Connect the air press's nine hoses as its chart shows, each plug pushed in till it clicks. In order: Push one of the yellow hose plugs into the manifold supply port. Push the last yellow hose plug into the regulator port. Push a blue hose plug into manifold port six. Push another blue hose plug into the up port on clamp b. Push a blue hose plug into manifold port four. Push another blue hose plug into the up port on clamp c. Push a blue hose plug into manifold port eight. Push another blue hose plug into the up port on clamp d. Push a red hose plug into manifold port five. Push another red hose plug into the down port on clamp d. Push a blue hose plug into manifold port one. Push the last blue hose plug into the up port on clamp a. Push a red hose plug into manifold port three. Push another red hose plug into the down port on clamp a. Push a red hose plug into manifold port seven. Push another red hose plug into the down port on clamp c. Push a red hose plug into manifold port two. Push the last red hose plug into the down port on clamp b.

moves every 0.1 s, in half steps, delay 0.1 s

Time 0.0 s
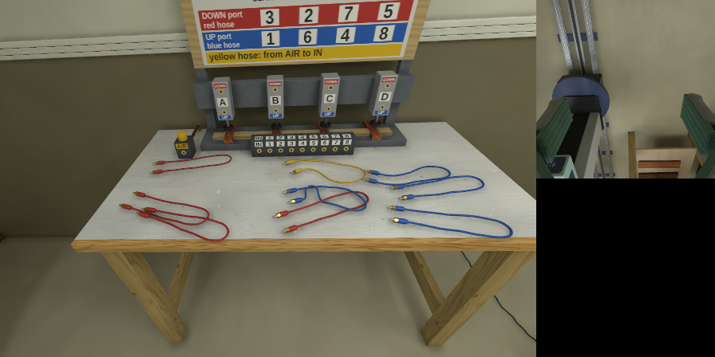C538 R533574236500600500600500497096e520527217

hold
R500496500
R500488500e500488500
R500474500e500474500
R500460500e500460500
R500448500e500448500
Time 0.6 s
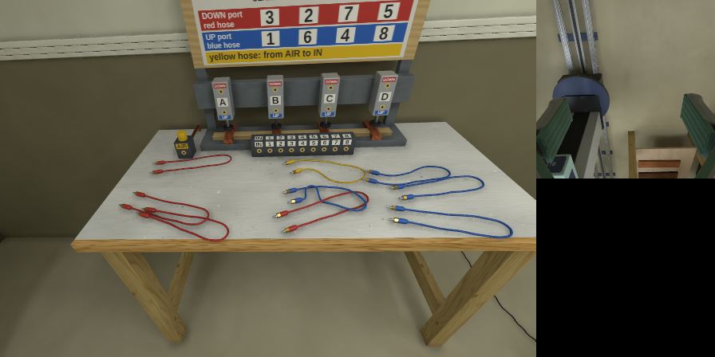C538 R533572236500600500600500497096e520525217

R500440500e502440499
R500440500e502440499
R500442500e502442499
R500448500e500448500
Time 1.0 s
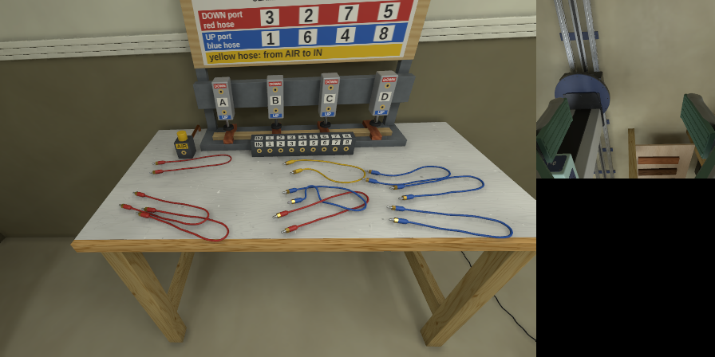C538 R533560236500600500600500497096e520512217

R500450500e500450500
R500450500e500450500
R500450500e500450500
R500452500e500452500
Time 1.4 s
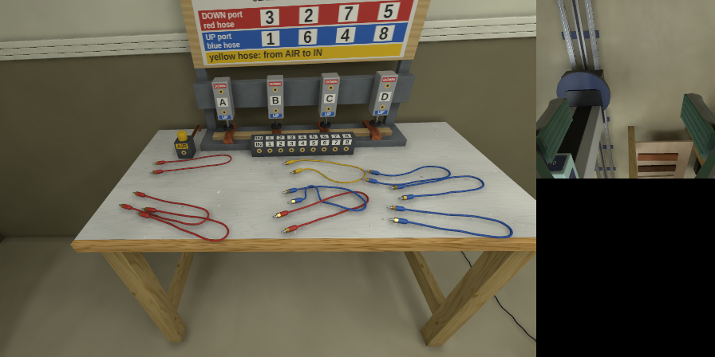C538 R533551236500600500600500497096e520503217

R500454500e500454500
R500452500e500452500
R500450500e500450500
R500450500e500450500
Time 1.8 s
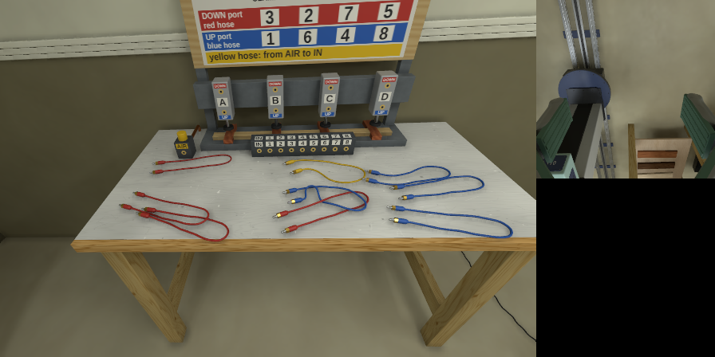C538 R533543236500600500600500497096e520497217

R500454500e500454500
R500462500e500460500
R500474500e498472501
hold
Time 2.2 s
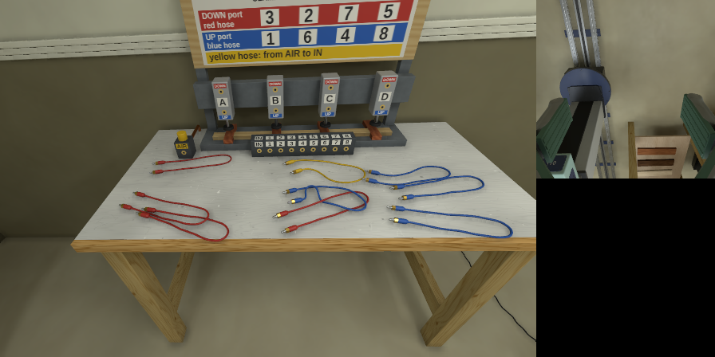C538 R533534236500600500600500497096e520487217

hold
hold
hold
hold
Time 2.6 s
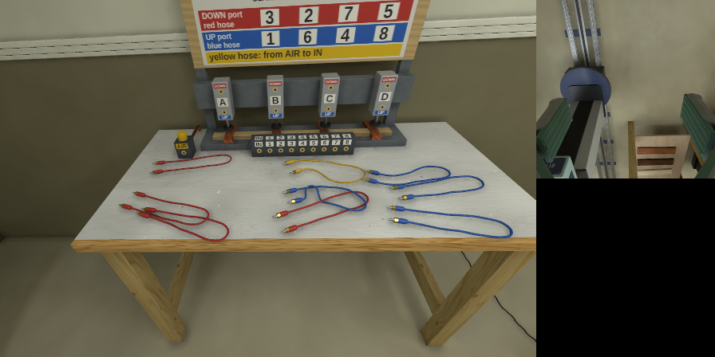C538 R533533236500600500600500497096e520486217

hold
B501500500
B505500500
B511500500
B518500500
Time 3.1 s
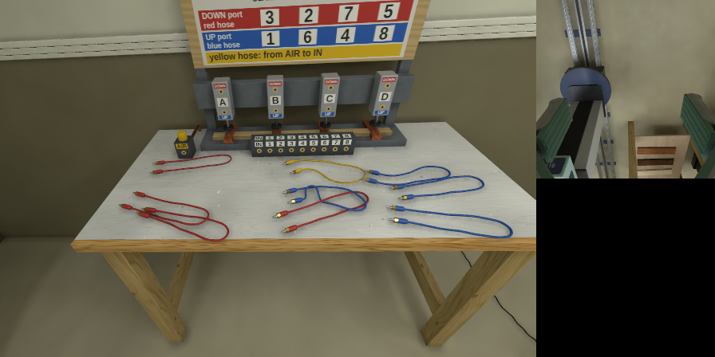C538 R533533237500600500600500497096e520486219

B525500500
B532500501
B539500501
B545500500
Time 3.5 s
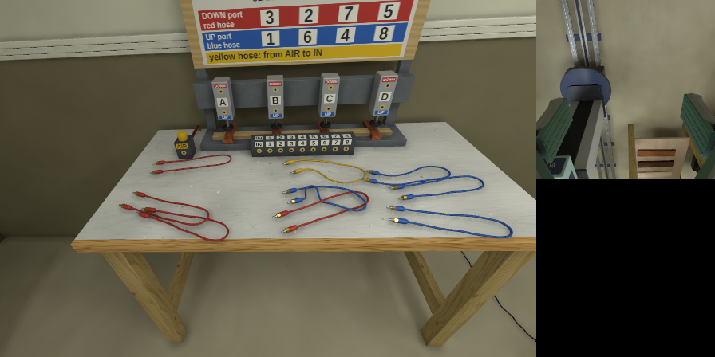C538 R533533247500600500600500497096e520486228

B550500500
B554500501
B558500501
B562500500
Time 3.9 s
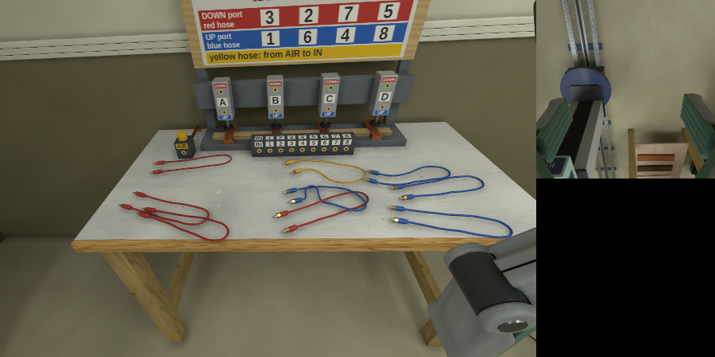C538 R534533272500600500600500497096e520486257

B566500500
B569500501
B570500501
B571500501
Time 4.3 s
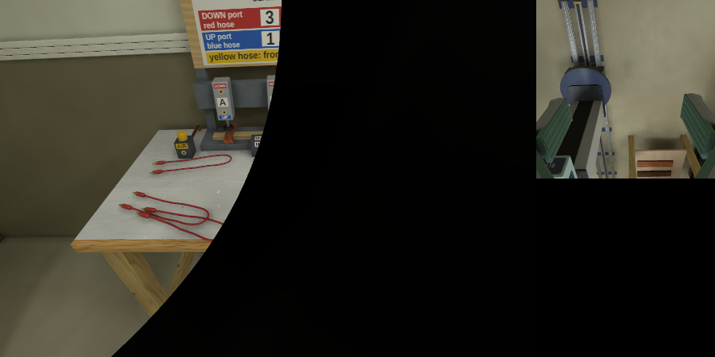C538 R534533301500600500600500497096e521486287

B572500501
B572499501
B571499501
B569500500
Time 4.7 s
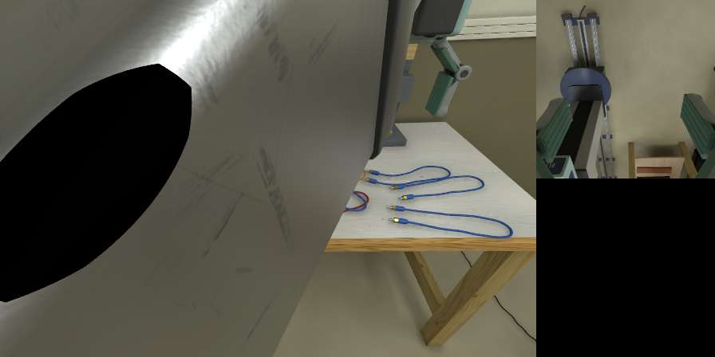C538 R535533329500600500600500498096e522486311

B566500500
B563500501
B560500501
B556499501
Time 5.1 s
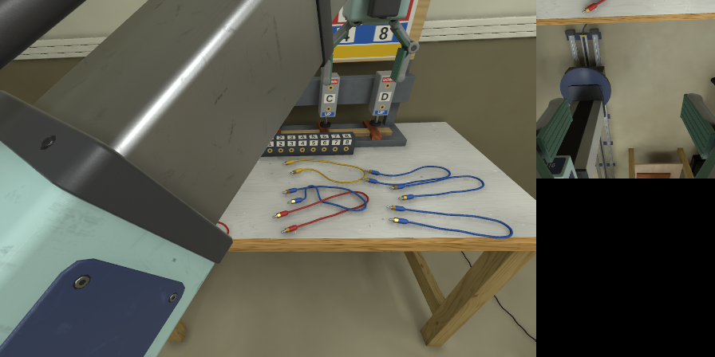C538 R535533362500600500600500498096e522486347

B552499500
B546500500
B540500500
B534500501
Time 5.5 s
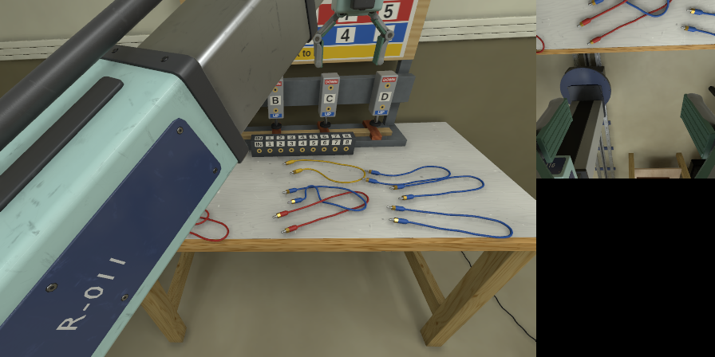C538 R536533382500600500600500498096e523486363

B528500501
B521499500
B514499500
B507500500
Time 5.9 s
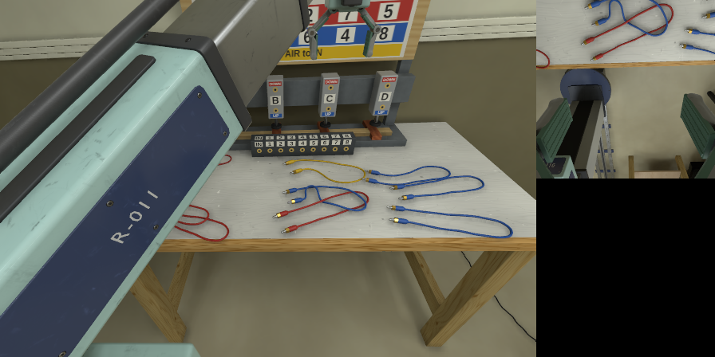C538 R536533395500600500600500498096e523486377

hold
hold
hold
hold
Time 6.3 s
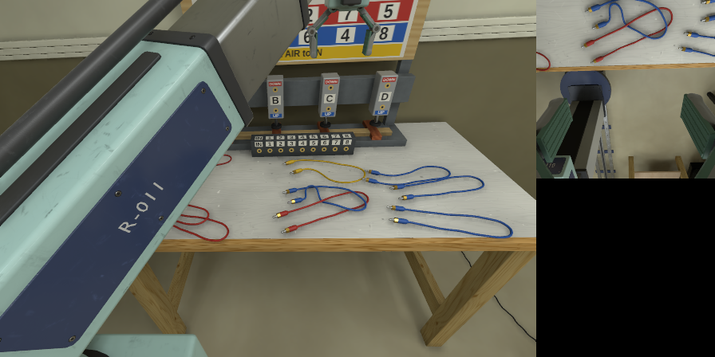C538 R536533396500600500600500498096e523486378

R499504503500498500460
R497522515500490500460
R491544531503480501460
R487572549504464500460
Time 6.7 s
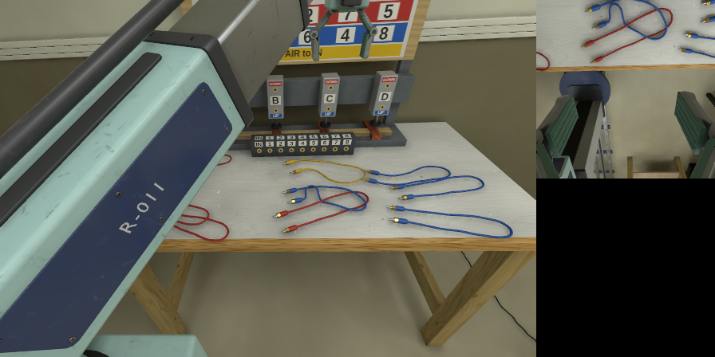C538 R536535398500600500600500502065e523489380

R484590562507448501478
R482602570507438501500
R479606573508436503500
R480606575508436503500
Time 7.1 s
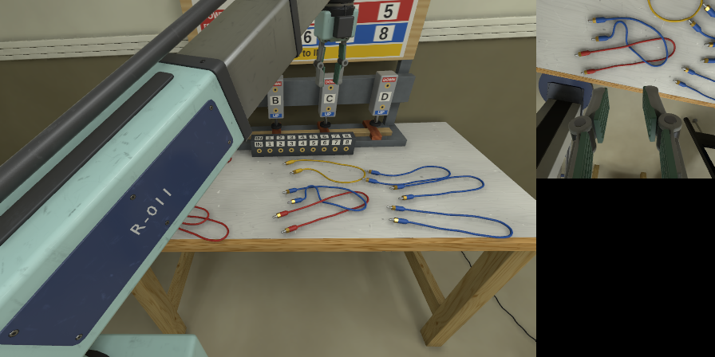C538 R533552409499600503594500533032e521505388

R479606573508436503500
R479606573506436504500
R479606573507436505500
R479606573505434506500
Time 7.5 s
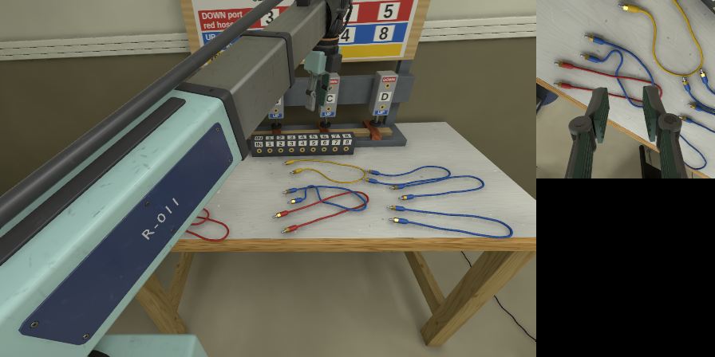C538 R529571422494600506573500568032e520521399

R481606573505434506500
R481606573505436506500
R481606573504436507500
R479606573504436507500
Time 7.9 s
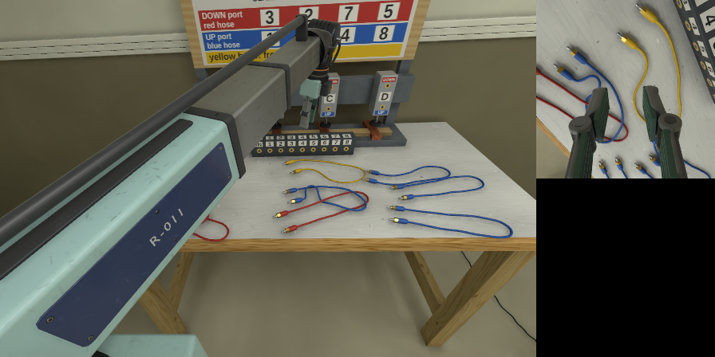C538 R525591436488599505540500592032e521539413

R480608571504436507500
R478608567502436508500
R477608561501438506500
R481600546500446504500
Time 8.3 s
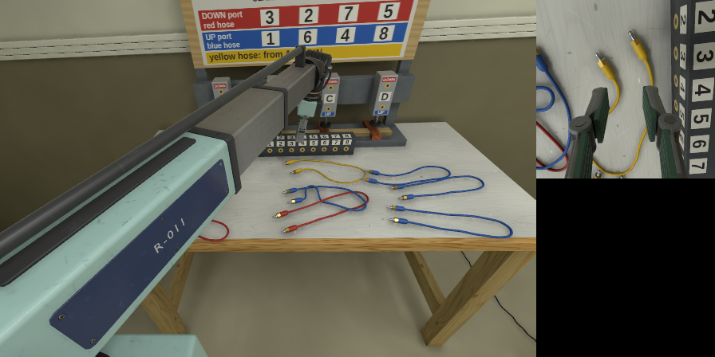C538 R521611449482598500500500600032e521556428

R483586529500460504500
R488554513499476503500
hold
hold
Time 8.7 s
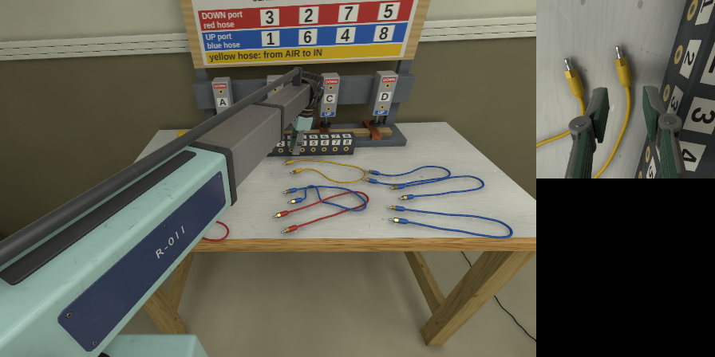C538 R519625454480598495477500597032e520567434

hold
hold
R494522496500502500494
R486542494
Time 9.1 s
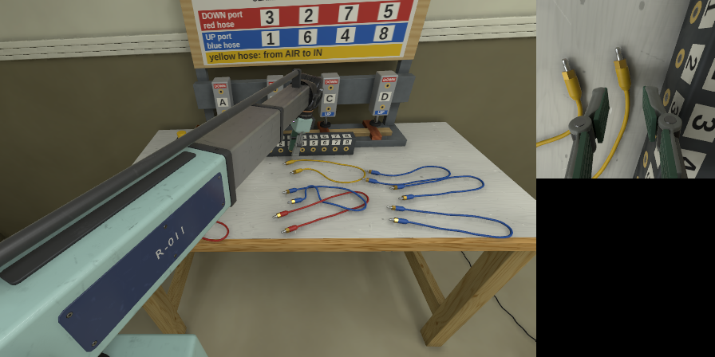C538 R519625454480598495477500597032e520567434

R484552495
R487546496
R494534496
R497522499
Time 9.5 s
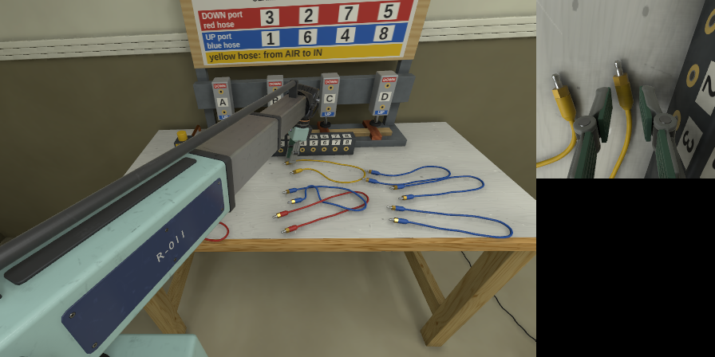C538 R516634453480598495477500597026e517575433

R500512500
R500504500500500500474
hold
hold
